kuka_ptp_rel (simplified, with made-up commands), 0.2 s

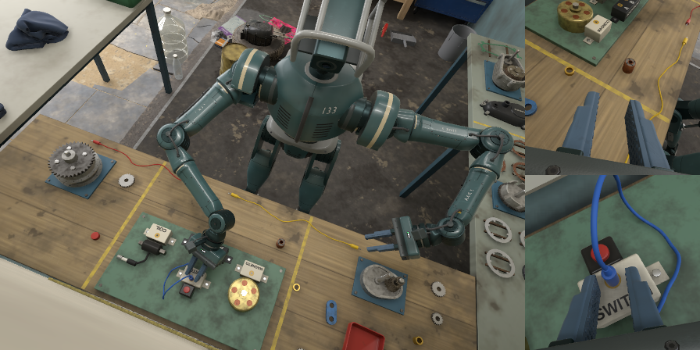R joints 71 29 -88 86 -152 71 -95, 630 -156 66, 68 -17 -71, -26 -97 -1, 26. L joints 31 101 -42 114 -29 52 -80, 384 310 218, 28 -78 -56, -94 -35 1, 26. Torso joints 384. Base. Camera 777 25 1039, -50 -9 -86, -34 93 10

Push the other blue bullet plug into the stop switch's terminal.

R: PTP_REL {A1 0.90, A2 0.80, A3 0.32, A4 2.78, A5 0.56, A6 2.15, A7 0.30}
L: PTP_REL {A1 -0.24, A2 -0.47, A3 0.39, A4 0.67, A5 -0.75, A6 -0.35, A7 0.59}
L: GRIP(42.2)
